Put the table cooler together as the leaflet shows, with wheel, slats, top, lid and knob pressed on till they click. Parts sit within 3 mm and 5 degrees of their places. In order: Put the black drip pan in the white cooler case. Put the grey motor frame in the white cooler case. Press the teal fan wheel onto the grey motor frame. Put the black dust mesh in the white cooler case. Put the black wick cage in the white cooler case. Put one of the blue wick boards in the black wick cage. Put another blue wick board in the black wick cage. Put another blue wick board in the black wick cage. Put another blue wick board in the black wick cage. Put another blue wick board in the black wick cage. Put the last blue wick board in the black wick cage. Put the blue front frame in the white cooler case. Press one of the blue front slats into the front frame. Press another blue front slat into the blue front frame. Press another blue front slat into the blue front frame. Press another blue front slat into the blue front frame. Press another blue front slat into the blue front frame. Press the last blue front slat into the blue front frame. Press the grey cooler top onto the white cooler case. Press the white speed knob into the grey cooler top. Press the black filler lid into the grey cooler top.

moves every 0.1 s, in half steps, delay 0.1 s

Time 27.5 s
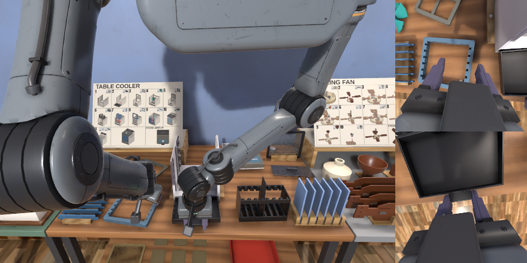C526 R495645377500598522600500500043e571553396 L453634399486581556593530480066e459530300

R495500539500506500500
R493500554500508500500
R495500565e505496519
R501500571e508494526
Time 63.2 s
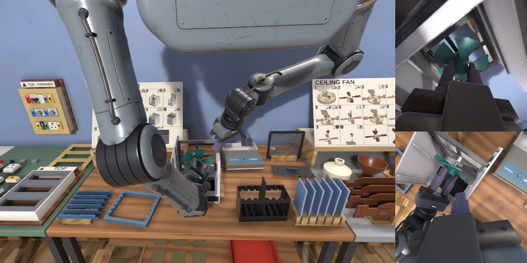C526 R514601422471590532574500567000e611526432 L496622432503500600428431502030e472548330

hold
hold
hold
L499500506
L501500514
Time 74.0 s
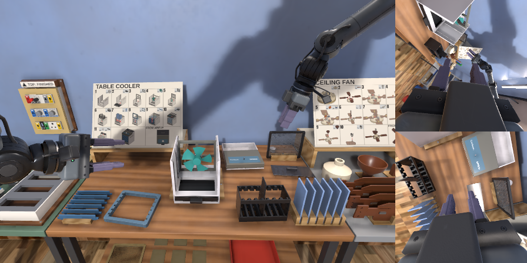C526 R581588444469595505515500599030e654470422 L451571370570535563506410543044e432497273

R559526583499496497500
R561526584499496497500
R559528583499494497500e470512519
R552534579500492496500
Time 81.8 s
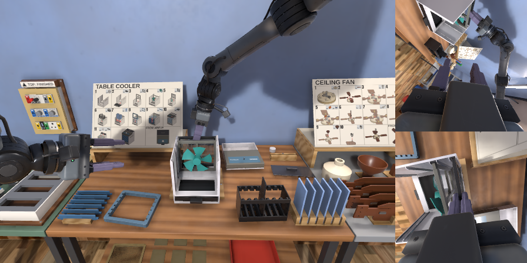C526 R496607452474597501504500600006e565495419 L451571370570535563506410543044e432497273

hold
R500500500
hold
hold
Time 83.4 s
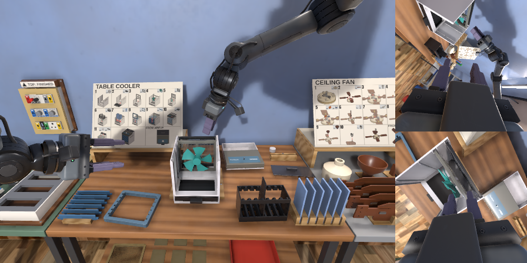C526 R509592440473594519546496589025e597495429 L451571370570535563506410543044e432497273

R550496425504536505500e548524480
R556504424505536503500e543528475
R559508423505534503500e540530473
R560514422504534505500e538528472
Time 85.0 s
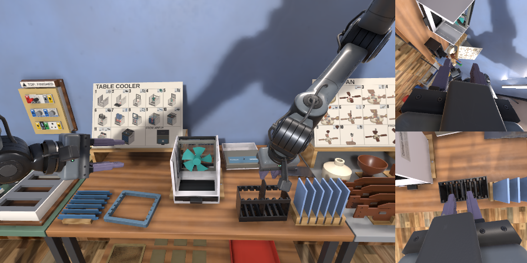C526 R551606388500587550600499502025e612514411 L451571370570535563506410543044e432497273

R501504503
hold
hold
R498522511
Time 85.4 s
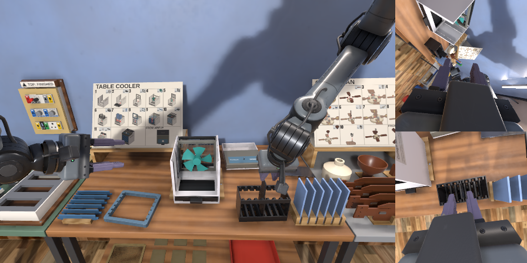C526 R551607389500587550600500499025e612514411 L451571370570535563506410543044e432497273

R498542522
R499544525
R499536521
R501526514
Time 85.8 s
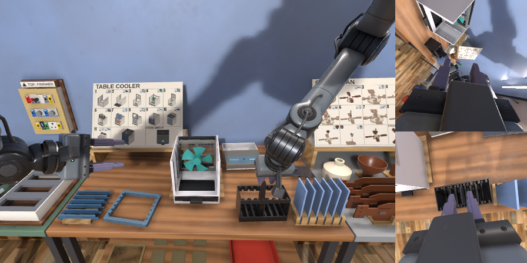C526 R551615393501586550600500500025e609515410 L451571370570535563506410543044e432497273

R499516509
R500508504
hold
hold
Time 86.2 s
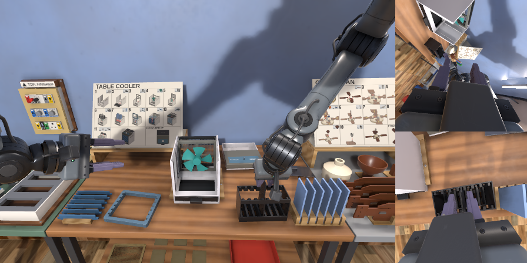C526 R551618395500587550600500500025e609515409 L451571370570535563506410543044e432497273

R500500500500498500475
hold
hold
hold
hold
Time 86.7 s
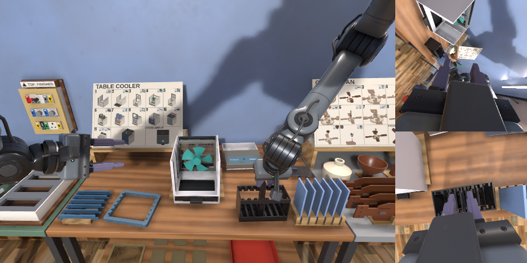C526 R551618395500587550600500501013e609515410 L451571370570535563506410543044e432497273

hold
R500498500
R500482500
R499462502
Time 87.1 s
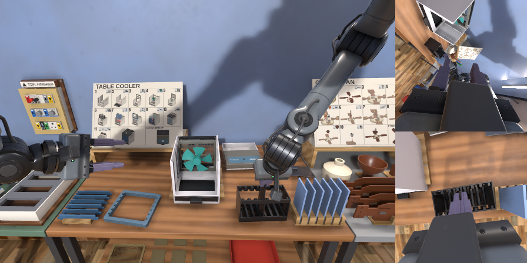C526 R551618395500587550600500501004e609515410 L451571370570535563506410543044e432497273

R498434508500502500500
R494410513
R493400515
R492400516
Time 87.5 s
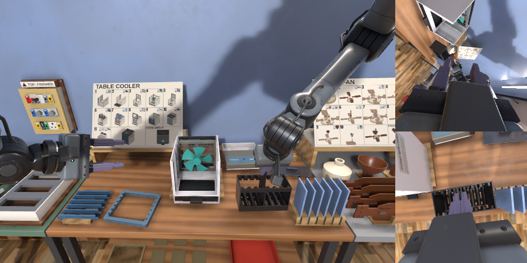C526 R550602397500587550600500500004e619511412 L451571370570535563506410543044e432497273

R491400518
R487402520501502498500e545508469
R478404524
R469408528
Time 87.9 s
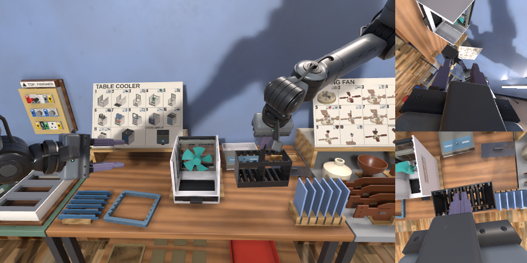C526 R547580401501587550600499499004e629512406 L451571370570535563506410543044e432497273

R450426535501500498500
R433444541501502498500
R418464541501502498500
R409480541501502498500
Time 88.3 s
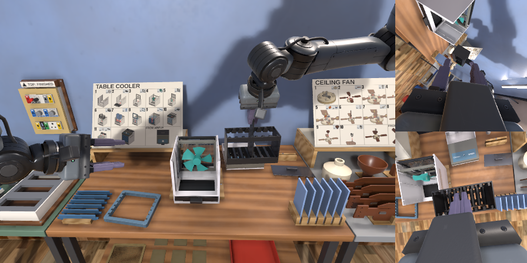C526 R535565409503587550600498498004e620519400 L451571370570535563506410543044e432497273

R406492539
R404496538500502500500
R405500536
R405502533501500498500
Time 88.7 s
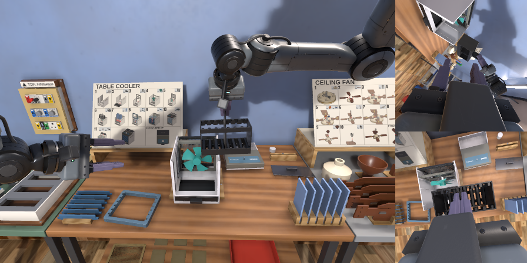C526 R515563417505587550600497496004e599522399 L451571370570535563506410543044e432497273

R410508532501500498500
R421512526
R451516515
R481518505
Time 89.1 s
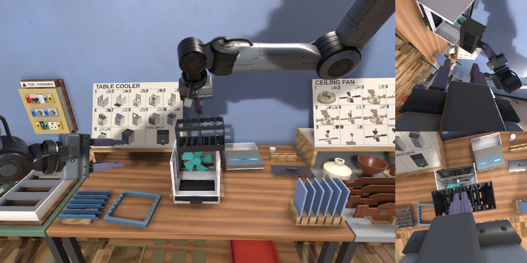C526 R496565424506586550600495496004e583520399 L450571370570535563506410543044e432497273

R498512499500500500500
hold
hold
hold
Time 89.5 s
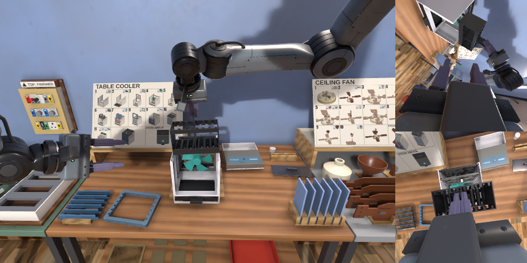C526 R495567424506586550600496496004e583520399 L451571370570535563506410543044e432497273

R500508500
R498516499
R496514500
R494510501
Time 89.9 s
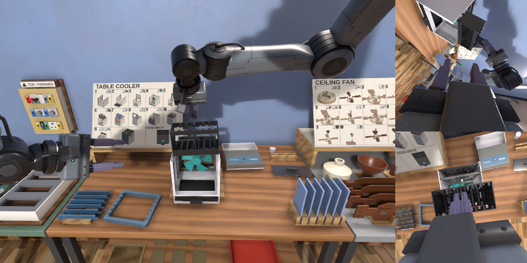C526 R495570423506586550600495496004e582520399 L451571370570535563506410543044e432497273

R497514501
R503522499501500503500
R507538500500500507500
R510552499500500507500
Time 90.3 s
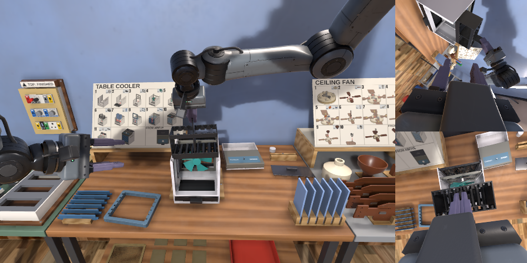C526 R495574424505586550600497496004e583520399 L451571370570535563506410543044e432497273

R508566498500500504500
R503574499
R500578500
R500576500
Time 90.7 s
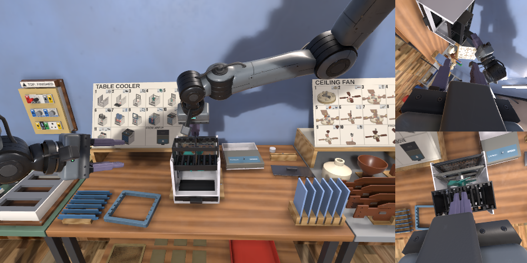C526 R496587423502587550600500496004e583520399 L451571370570535563506410543044e432497273

R500576500
R500574500
R499554497
R499528497
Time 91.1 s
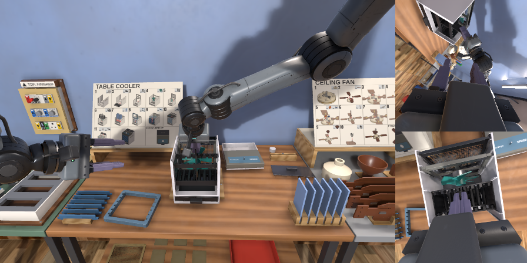C526 R496606424502586550600500496004e577520394 L451571370570535563506410543044e432497273

R500510500
hold
hold
R502502501500500500514
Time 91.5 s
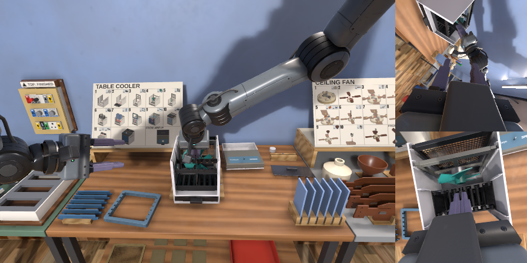C526 R496608423502587550600500496004e576520394 L451571370570535563506410543044e432497273

hold
hold
hold
hold
hold
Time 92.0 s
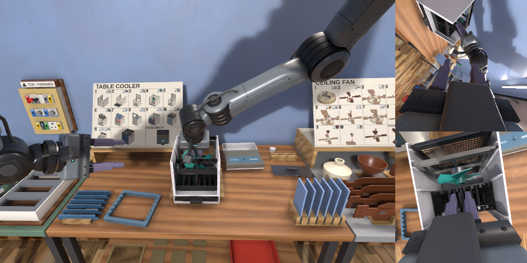C526 R496608424502587550600500496018e576520394 L451571370570535563506410543044e432497273

R499492494
R498478487
R506462475
R516444463500500500497
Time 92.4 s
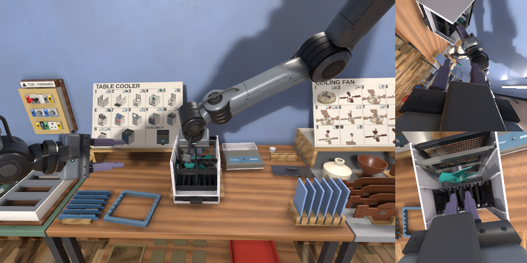C526 R496603421502587550600500496018e579521395 L450571370570535563507410543044e432497273

R537440455
R563450454498500499500
R583464457
R591476459498502499500
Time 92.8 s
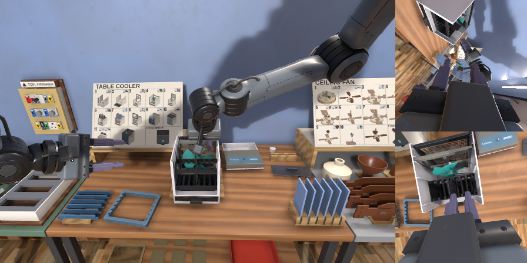C526 R509592411502587549600500496015e594522399 L451571370570535563506410543044e432497273

R593486459496502500500
R594496461
R596504462496500500500
R596510462496500500500
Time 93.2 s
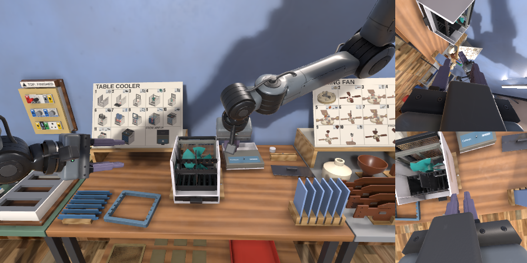C526 R529590402501588547600500496015e612519402 L451571370570535563506410543044e432497273

R596516462494502499500
R593516463
R594518461496500500500
R592518460494500501500
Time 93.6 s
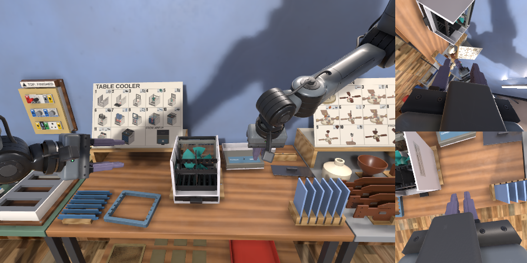C526 R550594394502590543600500496015e625513407 L451571370570535563506410543044e432497273

R591520459493500500500
R591526462494500499500
R587532469493500500500e521466527
R581540479490500501500e521470520
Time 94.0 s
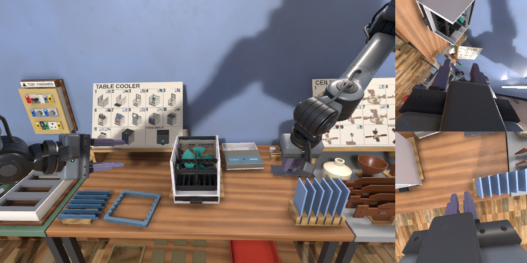C526 R570599386501592539600501496015e630505414 L451571370570535563506410543044e432497273

R565540490491500499500e522482506
R536534499494500499500e520496494
R514522499496500500500e515502491
R504510500e509500494
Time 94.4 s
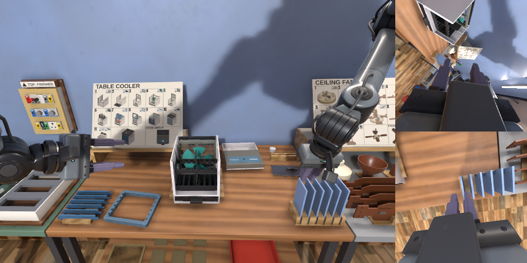C526 R579607385501594534600500496015e634503414 L451571370570535563506410543044e432497273

Re504500498
hold
hold
hold
R503524511500502500500
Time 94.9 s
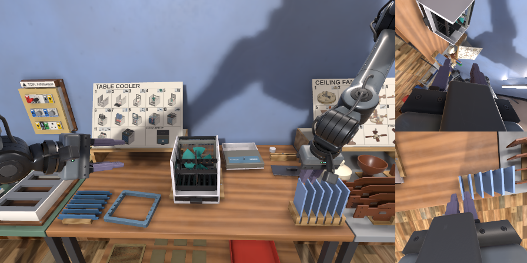C526 R579607385501594534600500496015e634503414 L451571370570535563506410543044e432497273

R505548522
R504548521e492512490
R501538514e489510495
R499526509
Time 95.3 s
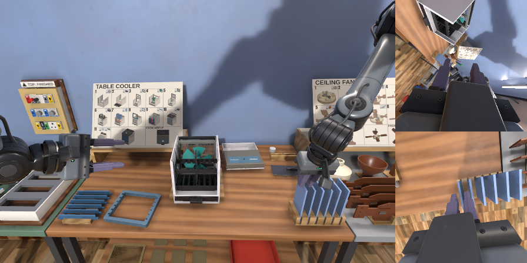C526 R580616389502594534600500495015e633506412 L451571370570535563506410543044e432497273

R502516504
R501506503
hold
hold
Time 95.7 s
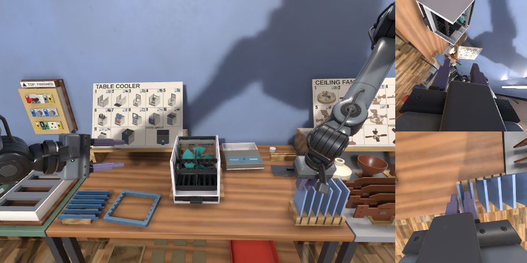C526 R580619390502594534600500495015e633506411 L451571370570535563506410543044e432497273

R500500500500500500486
hold
hold
hold
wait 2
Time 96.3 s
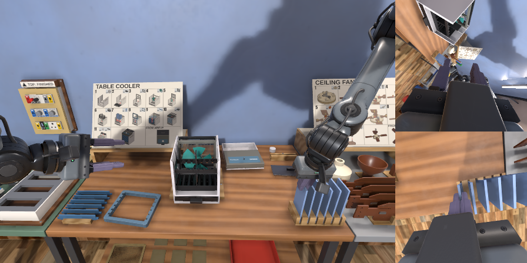C526 R580619390502594534600500495004e633506411 L451571370570535563506410543044e432497273

R500492500
R500476500
R494454501
R486430501497500501500
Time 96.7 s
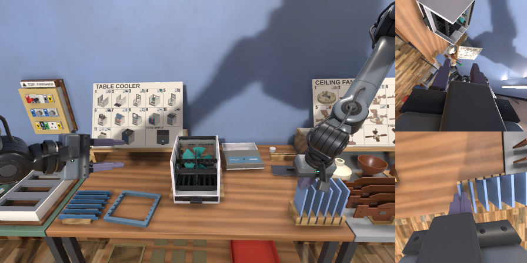C526 R580615390502594534600500495004e635504412 L451571370570535563506410543044e432497273

R466424498496500500500
R445436497496500500500e524510472
R429446497497498501500
R416452500
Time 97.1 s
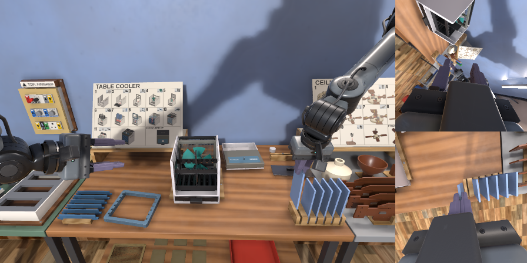C526 R571600389501595531600500495004e641506406 L451571370570535563506410543044e432497273

R408458500498500499500
R403462502
R400464507500502500500
R396466509
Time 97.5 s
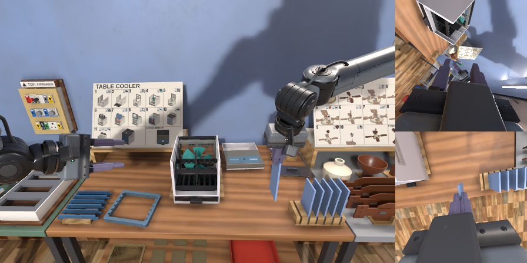C526 R551591389502595530600500496004e633521387 L451571370570535563506410543044e432497273

R397468507
R397470512
R397474519499500502500
R398478524
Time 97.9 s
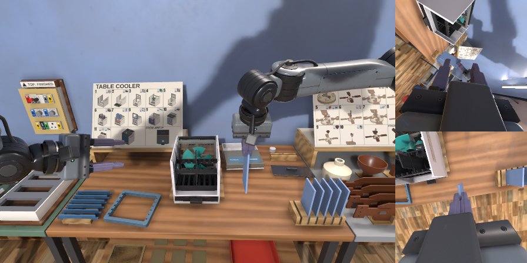C526 R528584391502595530600500495004e613528380 L451571370570535563506410543044e432497273

R401480531
R402484538500500500500
R405486545497498501500
R409488552
